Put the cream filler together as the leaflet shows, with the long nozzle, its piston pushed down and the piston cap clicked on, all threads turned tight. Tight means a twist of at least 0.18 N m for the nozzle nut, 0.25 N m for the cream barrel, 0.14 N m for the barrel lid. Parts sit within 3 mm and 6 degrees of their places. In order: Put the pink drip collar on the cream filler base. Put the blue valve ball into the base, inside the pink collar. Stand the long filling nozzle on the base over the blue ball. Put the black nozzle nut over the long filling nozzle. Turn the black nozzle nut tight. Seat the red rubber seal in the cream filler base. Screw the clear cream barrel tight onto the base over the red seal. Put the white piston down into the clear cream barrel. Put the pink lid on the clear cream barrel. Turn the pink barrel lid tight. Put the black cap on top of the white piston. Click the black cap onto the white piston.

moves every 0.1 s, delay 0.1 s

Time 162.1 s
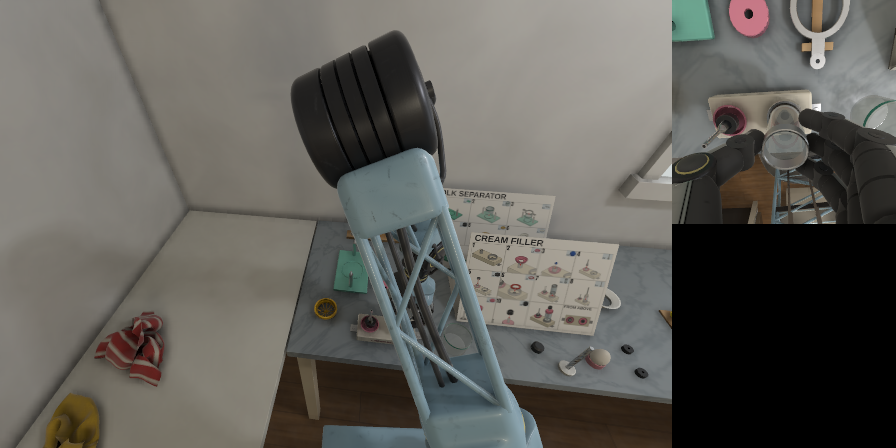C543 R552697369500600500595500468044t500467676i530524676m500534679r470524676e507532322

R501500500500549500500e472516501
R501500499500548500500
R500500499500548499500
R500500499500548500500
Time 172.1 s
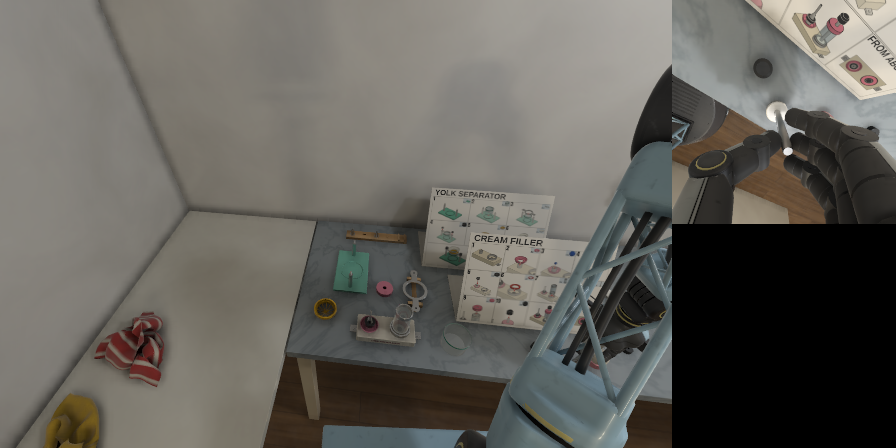C543 R670696341511599505589488544007t500486675i530509676m500516678r470511677e598532323

R500488500i500499500m500492498
R500483500
R500479500
R500482500t500505498
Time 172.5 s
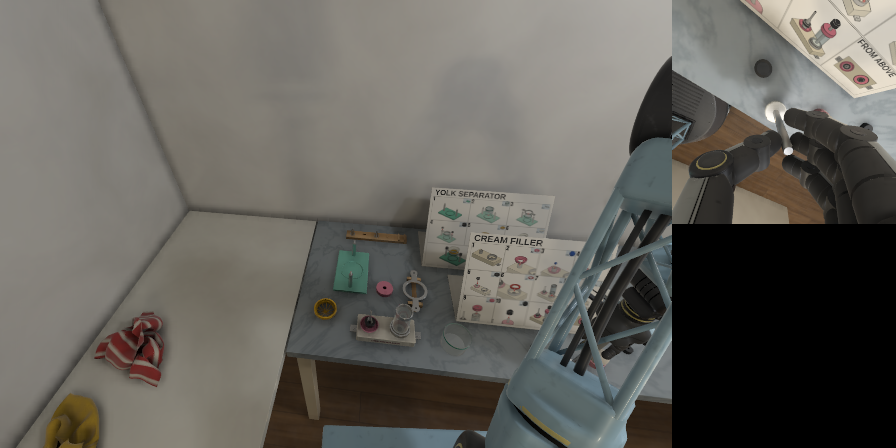C543 R670689341511599505589488544007t500486675i530508676m500516678r470509676e594529321

R500491500t500504499m500494498r500501501
Rt500503499i500501501
hold
R500499500t500503499m500495498
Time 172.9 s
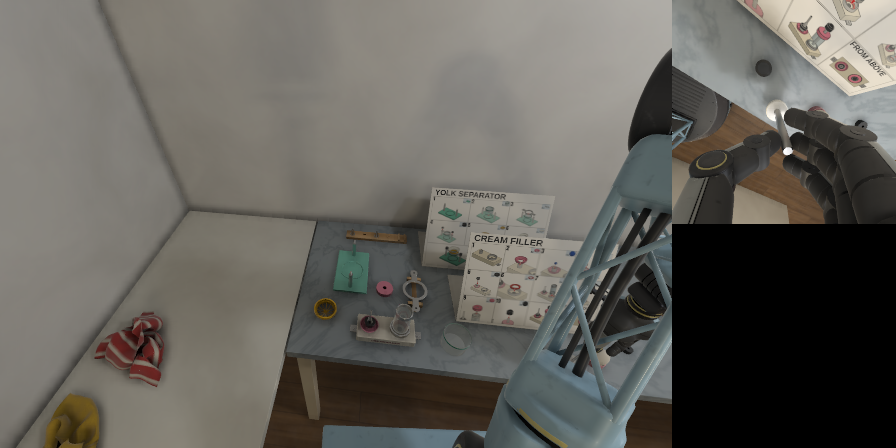C543 R670687341511599505589488544008t500485675i530509677m500516678r470510677e592528320

Rt500502499r500501500
R499498500500499500500i500501500
R495495501500497500500t500501500m500496499
R489490502500493500500
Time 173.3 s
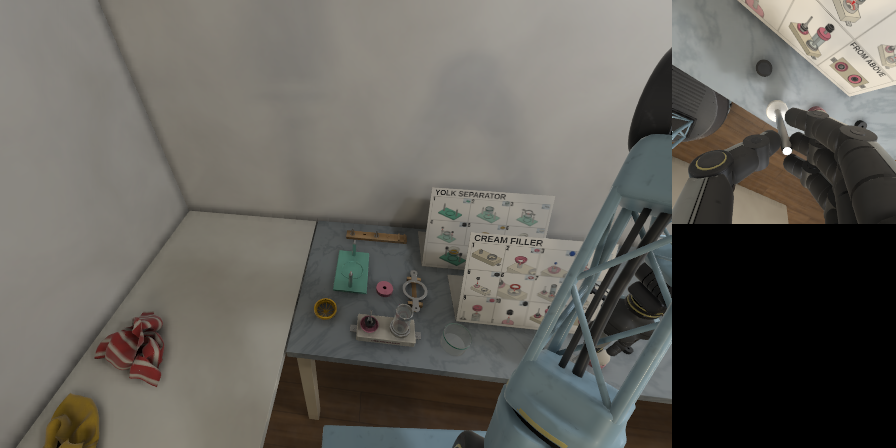C543 R669687341511599505588488545008t500485676i530510677m500516678r470511677e592528320

R479487504500486501500t500502499m500495498
R468485506500479501500t500503499
R459485509499473502500
R452486510498468502500
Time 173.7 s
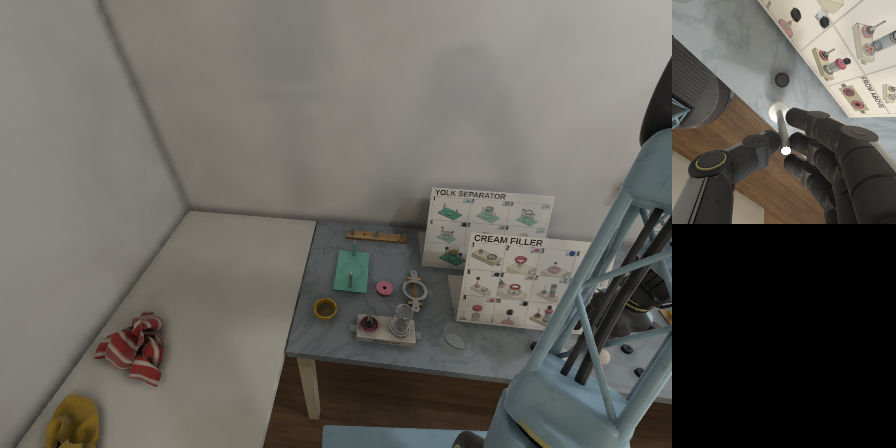C543 R659681343508599507575489565008t500484676i530510677m500516678r470511677e587522314

R450488510498466502500
R450488510498466502500e478486482
R449487510498465502500
R448488512497465501500
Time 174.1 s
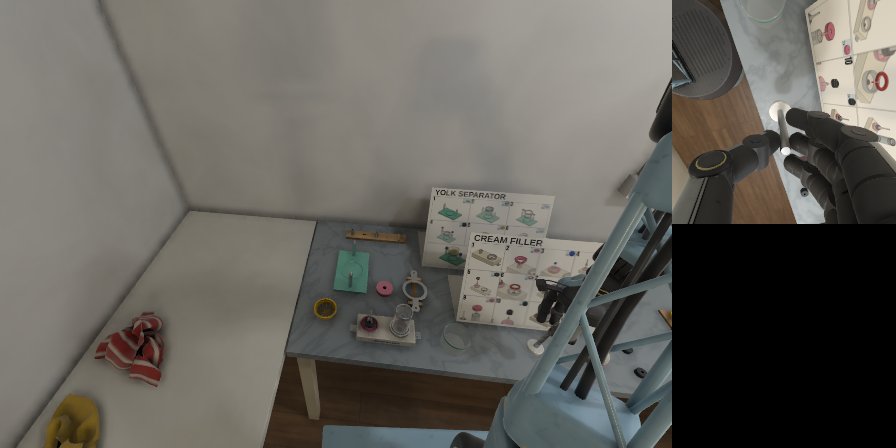C543 R635675348502600507529493595008t500484676i530510677m500515678r470511677e576515303

R449488511497466501500
R448488512498466501500
R448488512498465501500
R448488511498465500500
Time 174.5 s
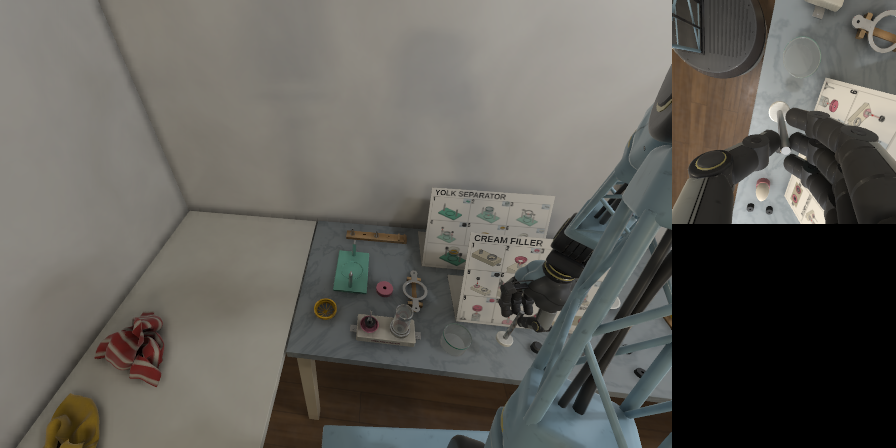C543 R616671353500600504485496599008t500484676i530510677m500515678r470511677e569511297

R448488511497466500500
R449487511497466500500
R449487511498466500500
R449488511499466499500
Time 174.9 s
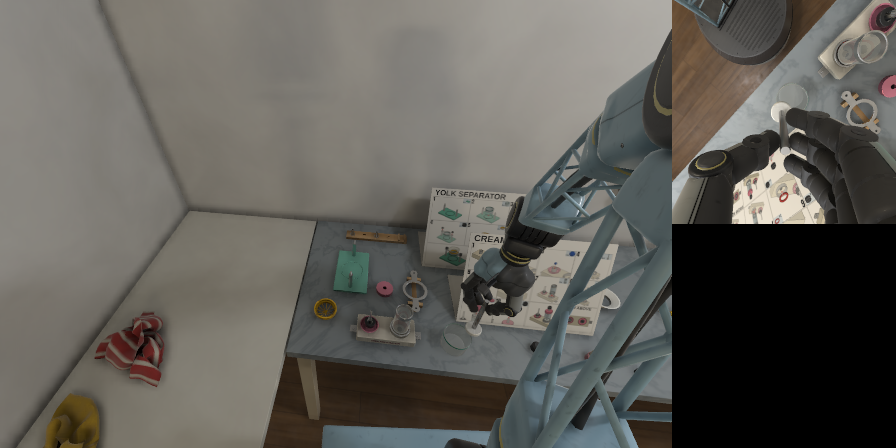C543 R591665358501600500434501575008t500484676i530510677m500515678r470511677e561508289

R448488511498465499500
R448488511498465499500
R449488512499466499500
R449488511500466499500
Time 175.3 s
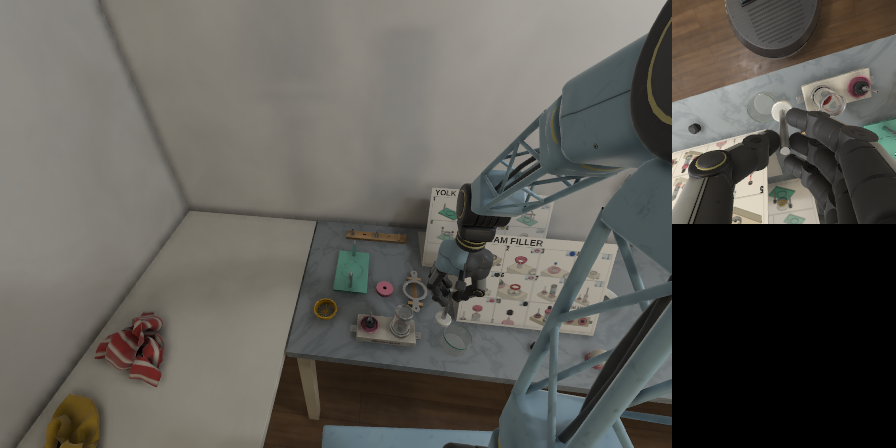C543 R571661362504600499408504538008t500484676i530510677m500515678r470511677e557507286

R451490511500468499500
R455493510499470499500
R464498508500476499500
R474502505500483500500
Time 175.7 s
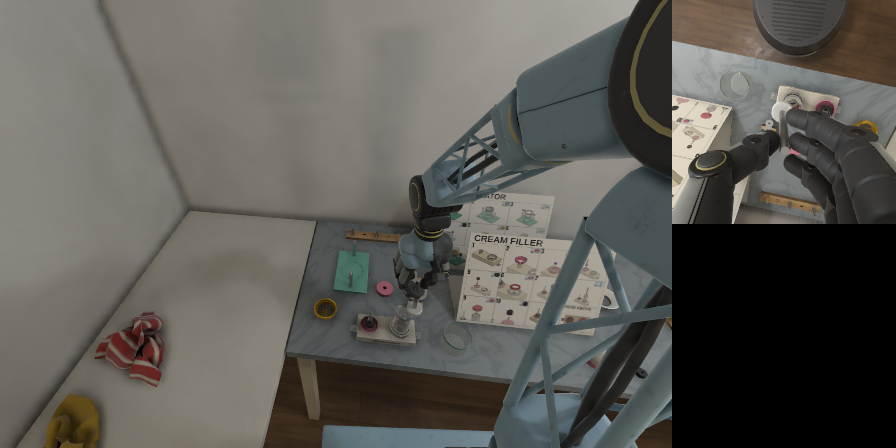C543 R550657367507600501401507489008t500484676i530510677m500515678r470511677e552507285

R485503503500490500500
R493503502
R498502501500499501500
hold
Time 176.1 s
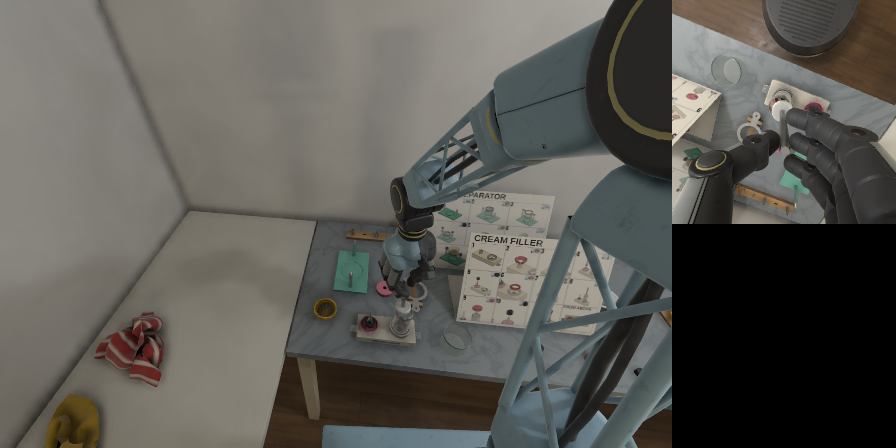C543 R545658368507600501402507480008t500484676i530510677m500515678r470511677e551507286

R501500500
hold
hold
hold
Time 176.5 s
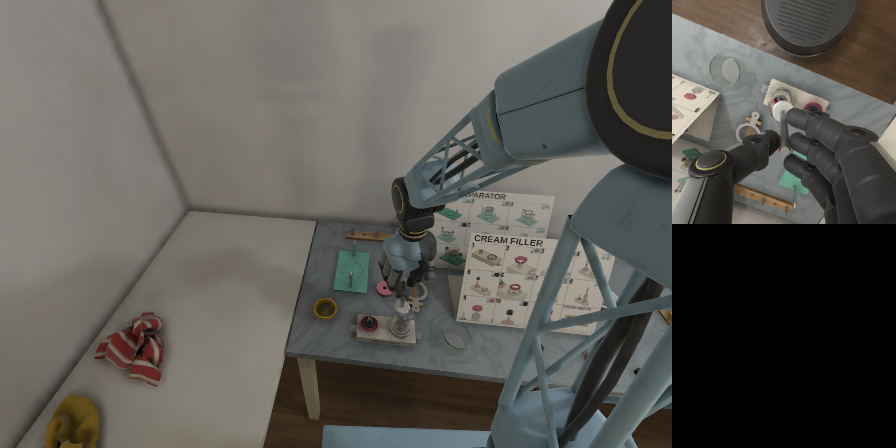C543 R546658368507600501402507480008t500484676i530510677m500515678r470511677e551507287

hold
R502500499
hold
hold
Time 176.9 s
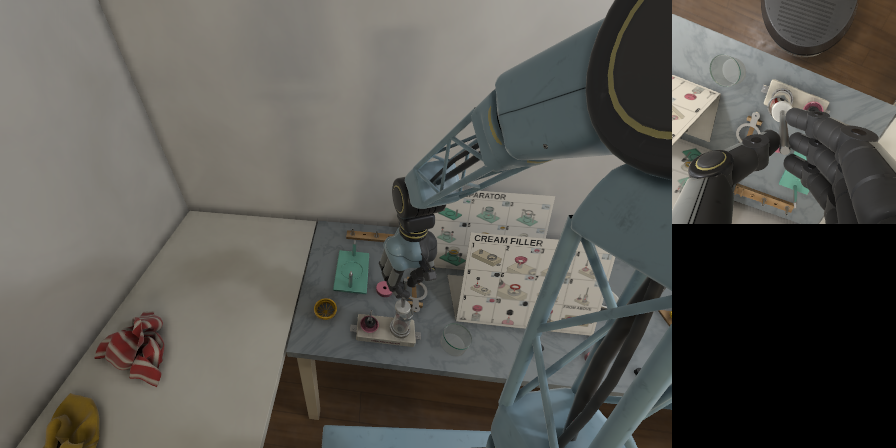C543 R546659368507600501402507480008t500484676i530510677m500515678r470511677e551507287

hold
R497506500502500492500
R495511499503500485500
R494511500503499488500
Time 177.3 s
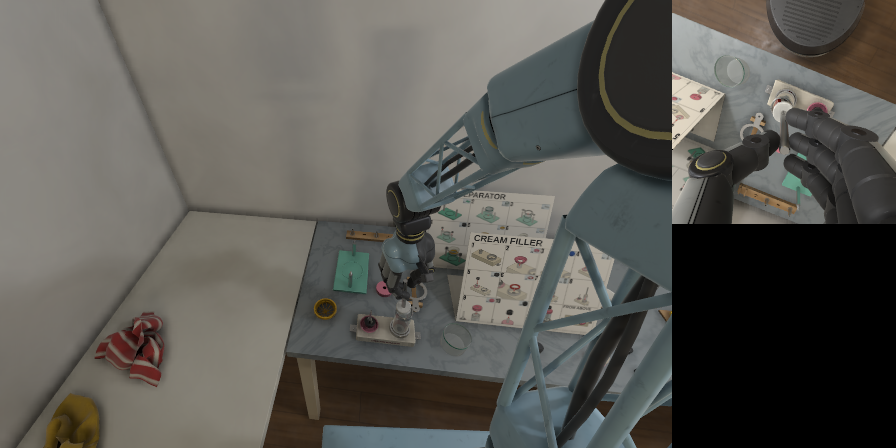C543 R545661368517599503403517481008t500484676i530510677m500515678r470511677e549508289

R497508500
R500504499
R498501499
R495500499
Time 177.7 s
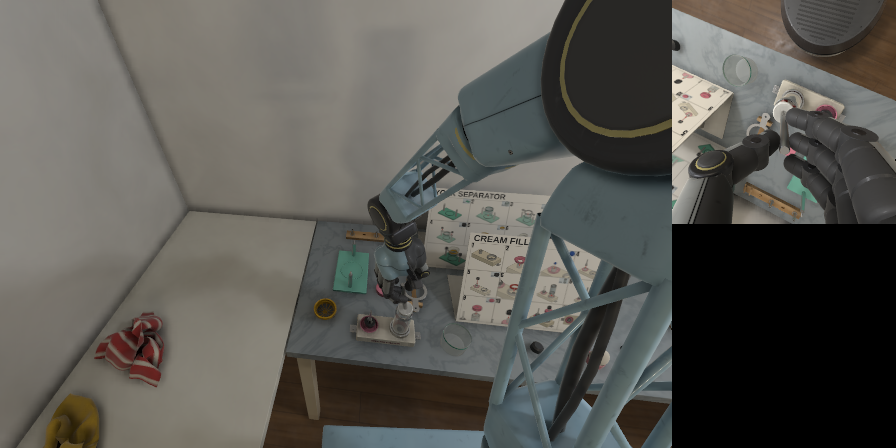C543 R544663368520598504404521480008t500484676i530510677m500515678r470511677e547508291

R496501499
R500502500499500503500
R504503501498500506500
R510504502498500509500
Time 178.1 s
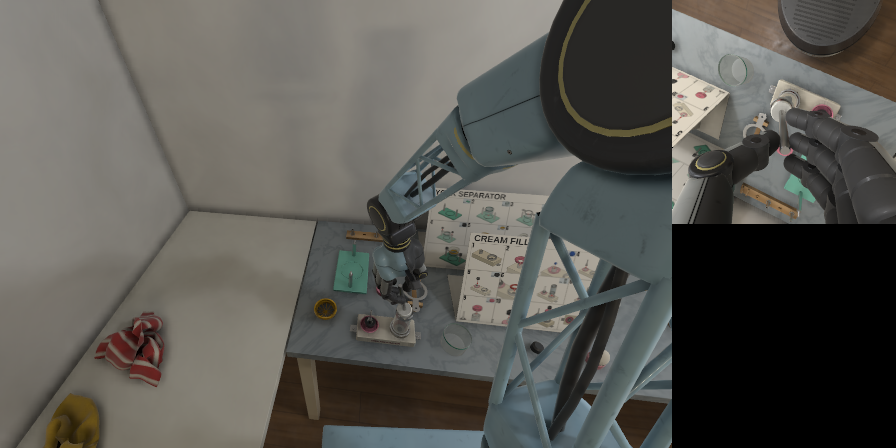C543 R544664368518598504404518480008t500484676i530510677m500515678r470511677e548508291

R513504502498500511500
R514504503498500511500
R512504503498500510500
R507503502499500506500
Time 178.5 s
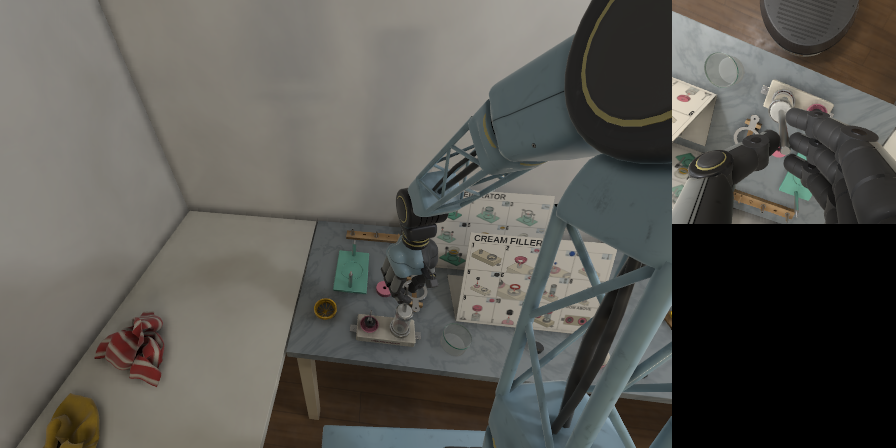C543 R549666369502600500402502480008t500484676i530510677m500515678r470511677e553509294

hold
R501500499
hold
R501502500
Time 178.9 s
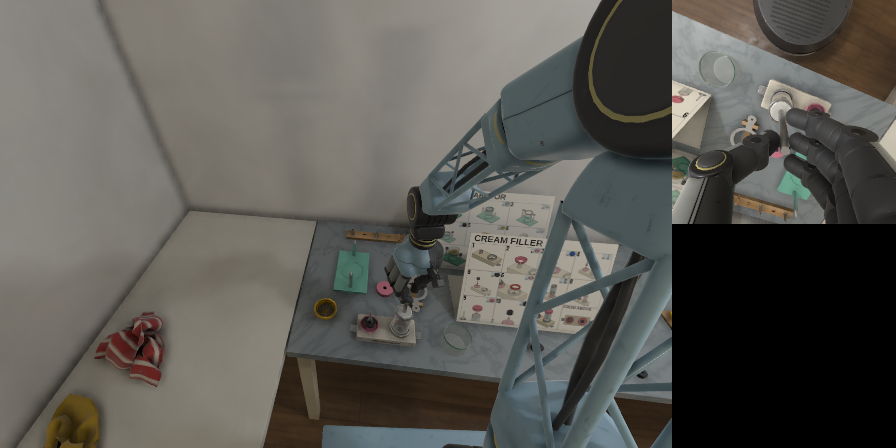C543 R550666369500600500402500480008t500484676i530510677m500515678r470511677e554509294

R502515500500500501500
R503529500499500502500
R504534501499501503500
R503531501
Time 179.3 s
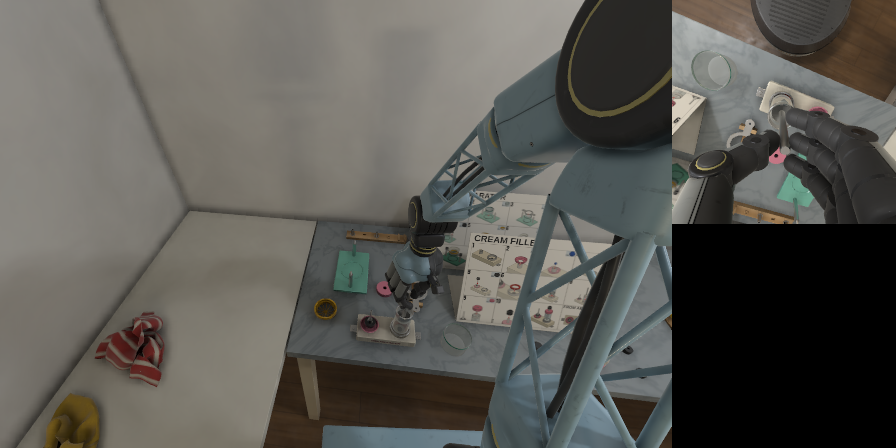C543 R551676369498600499402497480008t500484676i530510677m500515678r470511677e556512303

R501526500500500501500
R500523500
R500517500e498507515
R501511499e497505510
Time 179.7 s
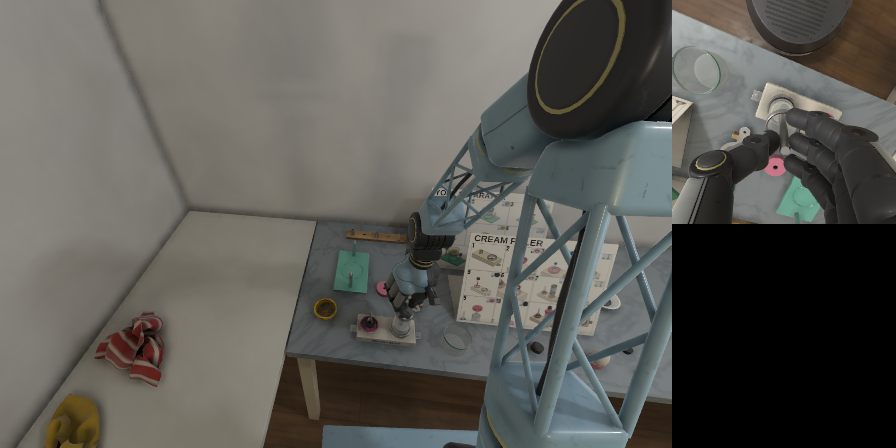C543 R551686369497600499402497480008t500484676i530510677m500515678r470511677e557517313

R500506500
R500504500
hold
hold
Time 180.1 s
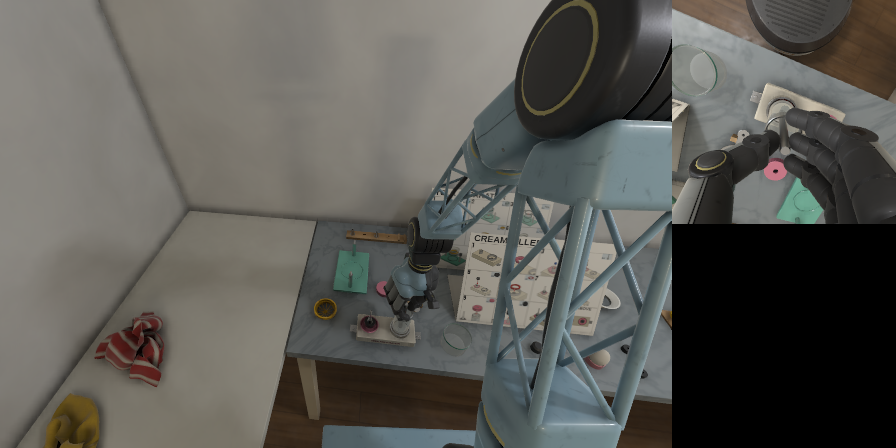C543 R551688369497600499402497480008t500484676i530510677m500515678r470511677e557517315

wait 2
Rt500502499m500498500
Rt500499500m500499500
Ri500501500m500501500r500501500
Rt500499500
Rt500499500i500502500m500501500r500502500
Rt500498500i500502500m500502500r500502500
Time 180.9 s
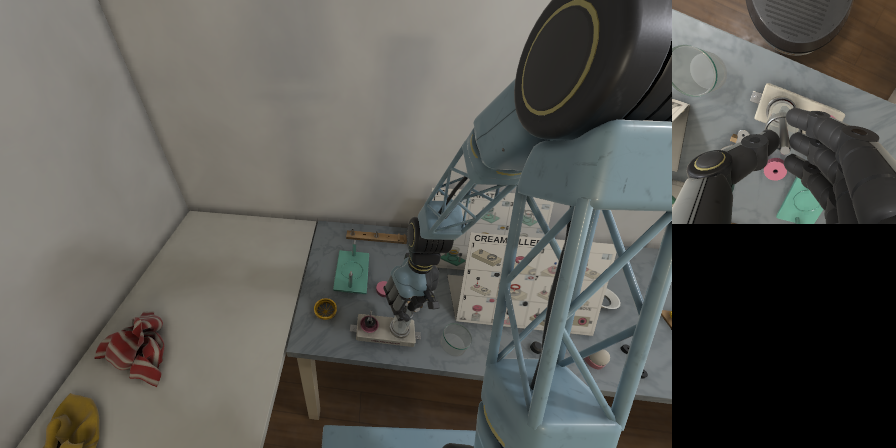C543 R551688369497600499402497480011t500483676i530511677m500517678r470512677e557517315

Rt500495500i500506500m500505500r500506500
Rt500492500i500510501m500508500r500510501
R500499500t500490500i500513501m500511500r500512501
Rt500489500i500514501m500512500r500513501
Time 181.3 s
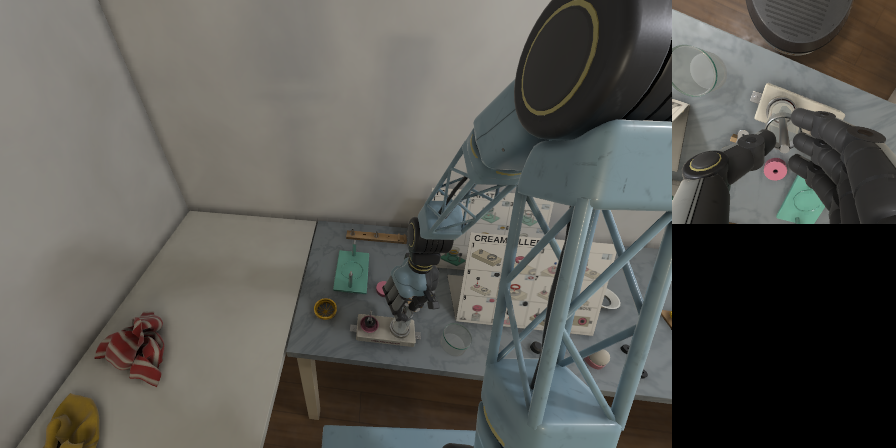C543 R551688369497600499402497480022t500477676i530518678m500522678r470519678e557517315

Rt500488500i500513500m500512500r500513500
Rt500488500i500513500m500512500r500513500
Rt500487500i500513500m500512500r500512500
Rt500487500i500512500m500512500r500512500
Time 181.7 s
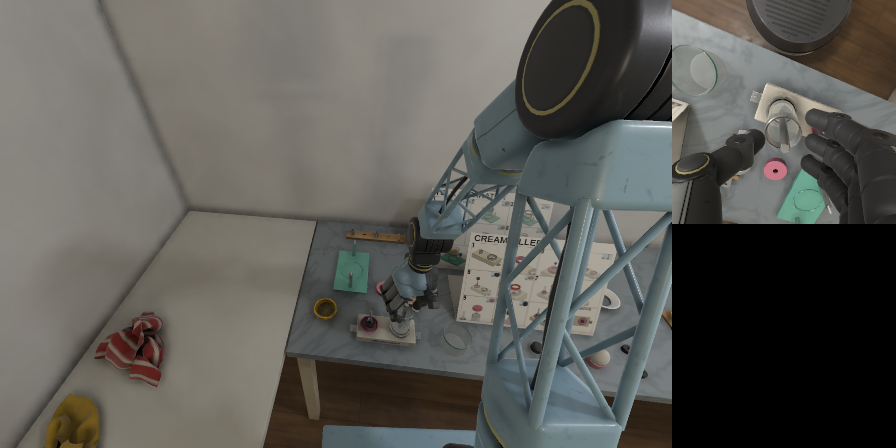C543 R551688369497600499402497480052t500462676i530536678m500538678r470536678e557517314

Rt500488500i500511500m500511500r500511500
Rm500506500
Rm500502500
Rt500498499
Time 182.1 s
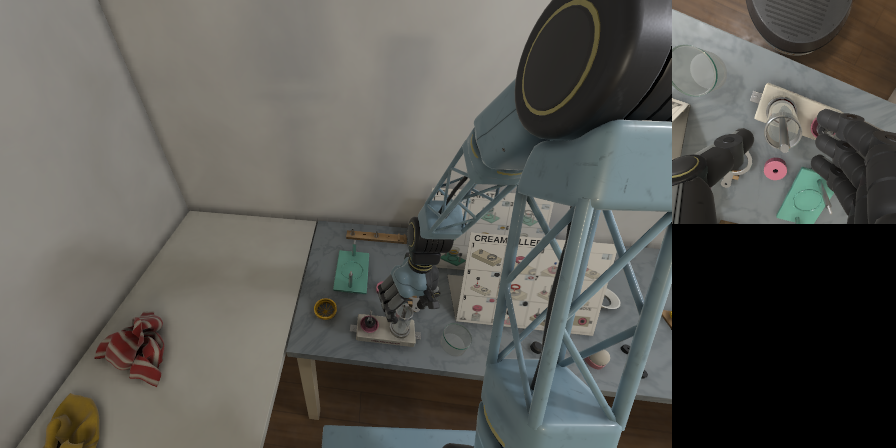C543 R551688369497600499402497480073t500451676i530546678m500547678r470547678e557517314

hold
R500498500
R500495500
R500490500
R500483500
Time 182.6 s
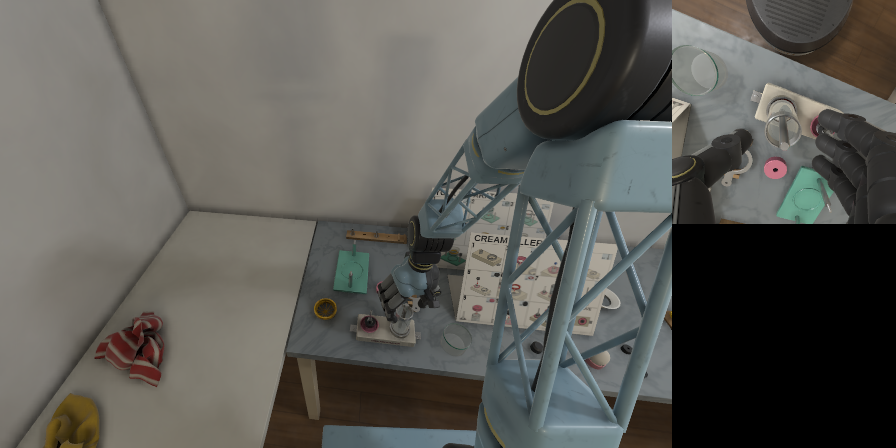C543 R551687369497600499402497480073t500451676i530547678m500547678r470547678e557517314

R500476500
R499479500500499500500
R498490501500498500500
R493501505500495500500
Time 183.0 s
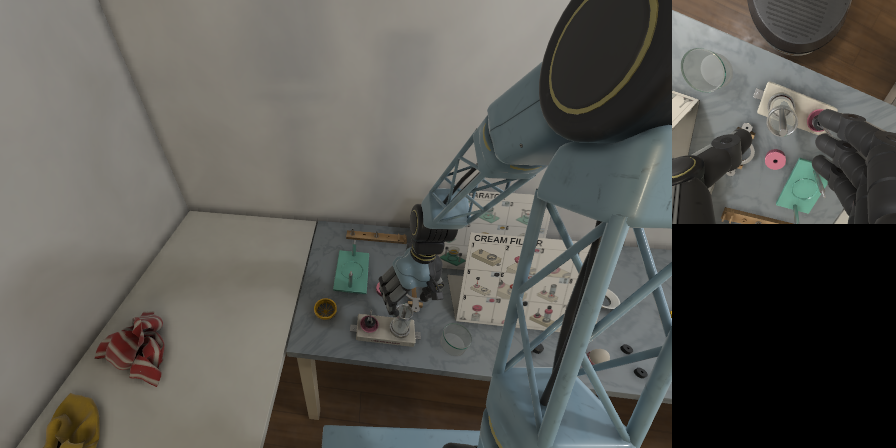C543 R551678370497600499402497479073t500451676i530547678m500547678r470547678e556513306

R486506510500491500500
R479510516500485500500
R473514522500478500500
R472518530501472500500
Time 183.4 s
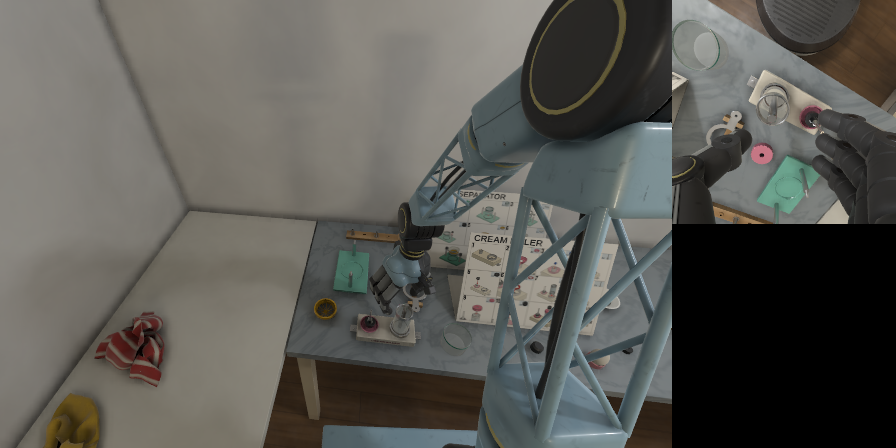C543 R543682376497600498409497458073t500451676i530547678m500547678r470547678e555517314

R476521535501468499500
R484522538501466499500
R493522540501465500500
R505522541501466501500
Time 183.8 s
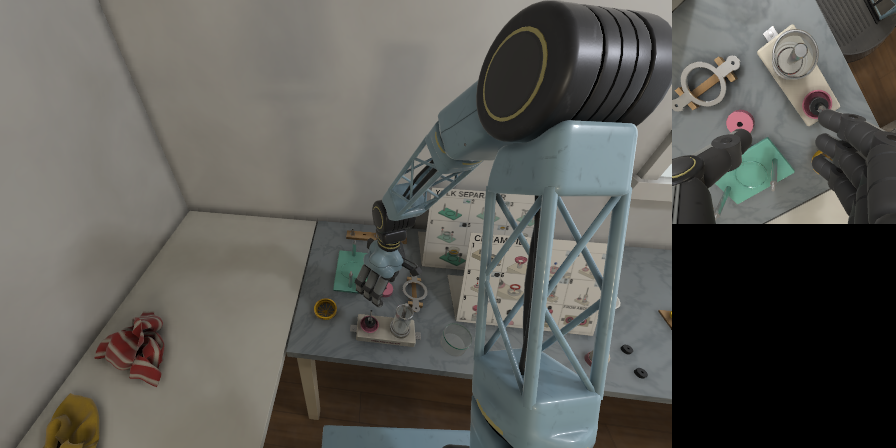C543 R536691391500600498440498420073t500451676i530547678m500547678r470547678e556527330

R515521540501468501500e519526532
R519522536502472500500e519525528
R519523528502478500500e518523524
R516523519501485500500
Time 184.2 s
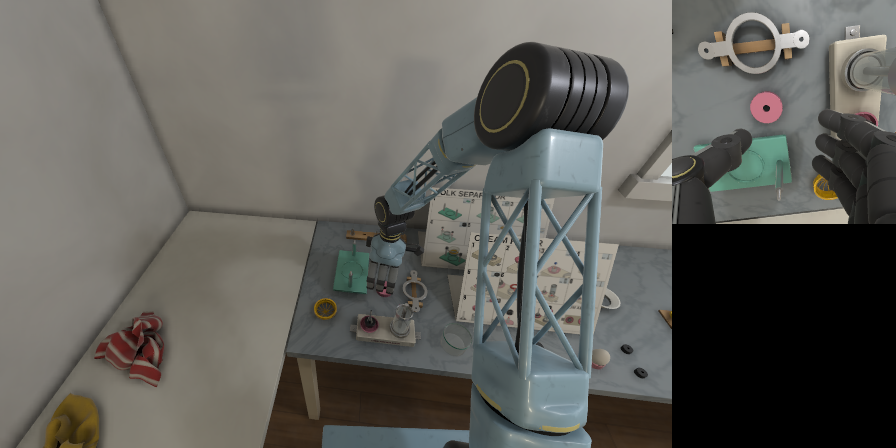C543 R542701406500600499477499403073t500451676i530547678m500547678r470547678e565538343

R511520512501492500500
R505515506501496500500
R502509501
R501504500
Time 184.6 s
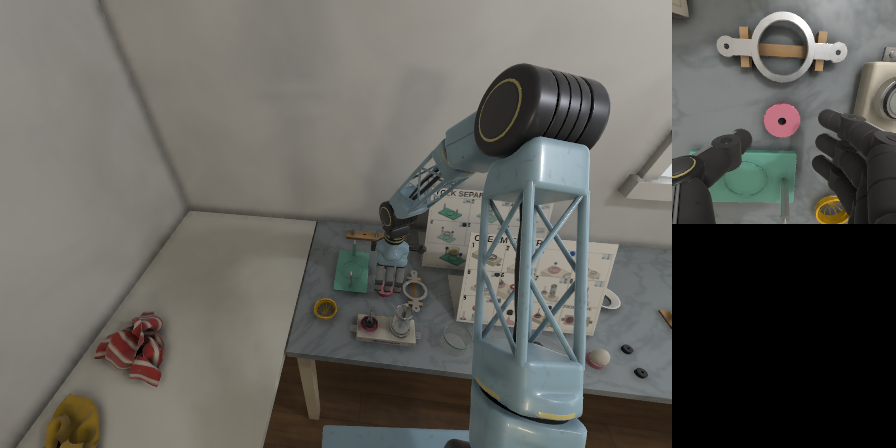C543 R545708410500600499486499401073t500451676i530547678m500547678r470547678e567543348

hold
hold
hold
hold
R500514500
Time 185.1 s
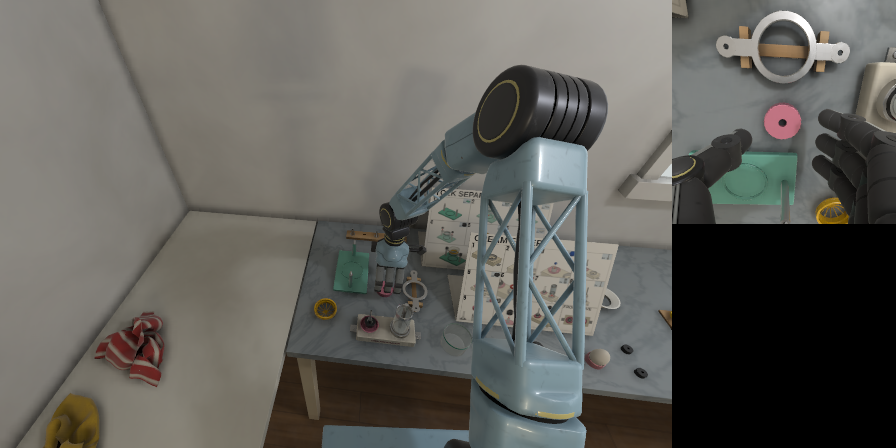C543 R545708410500600500485500401073t500451676i530547678m500547678r470547678e567543348

R499527500
R499531501
R500524501
R501516500
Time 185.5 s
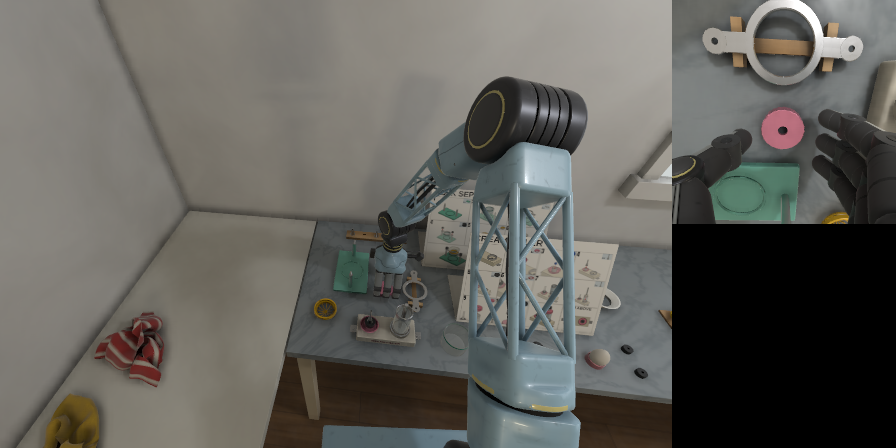C543 R545718410500600499485499401073t500451676i530547678m500547678r470547678e566551355

R500512500
R500507500
R500504500
R500501500
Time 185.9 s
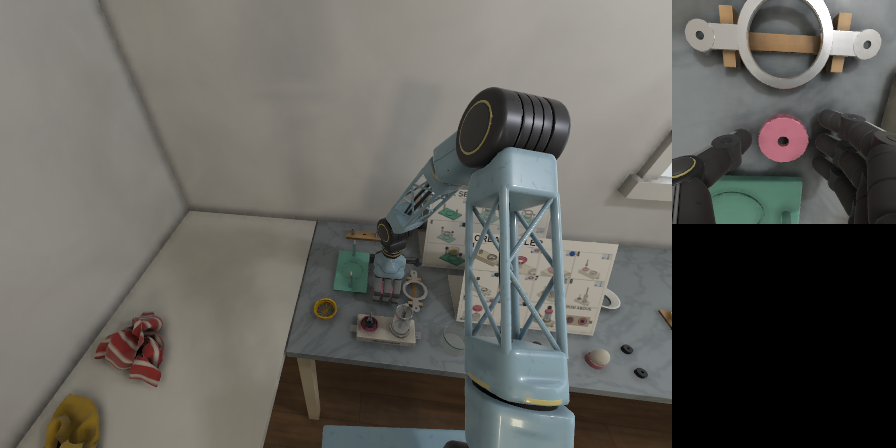C543 R545722410500600499485499401073t500451676i530547678m500547678r470547678e565553357

hold
hold
Rt500504500i500496500m500496500r500496500
Rt500507500i500493500m500493500r500493500
Rt500510500i500490500m500490500r500490500
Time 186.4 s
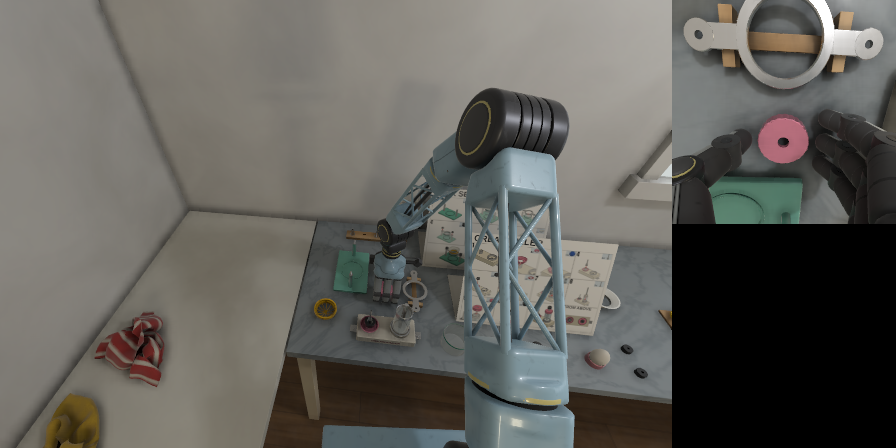C543 R545723410500600500485500401070t500452676i530545678m500546678r470545678e565553357

Rt500512500i500489500m500489500r500489500
Rt500512500i500488500m500488500r500488500
Rt500499500i500488500m500499500r500488500
Rt500502500i500501500m500497499r500500499
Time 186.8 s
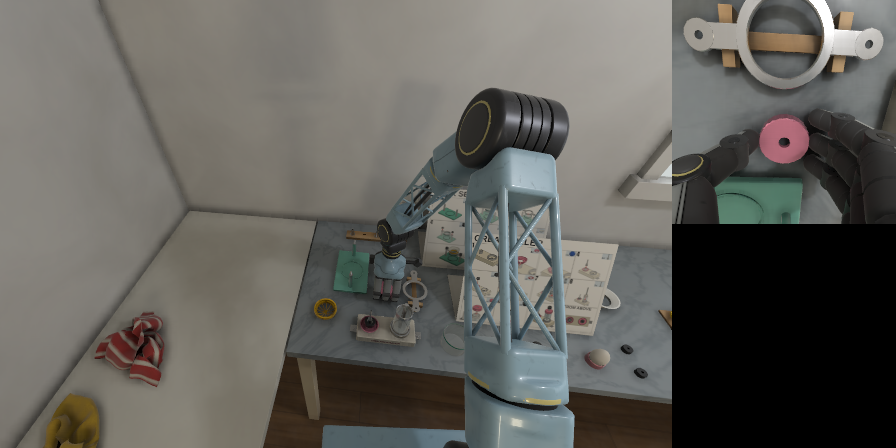C543 R545723410500600500485500401055t500461676i530534678m500539679r470534678e565553357

Rt500508498i500501499m500493498r500501499
Rt500515497i500500499m500491498r500500499
Rt500515496i500497498m500491498r500497499
R500499500t500515497i500495499m500487498r500495499
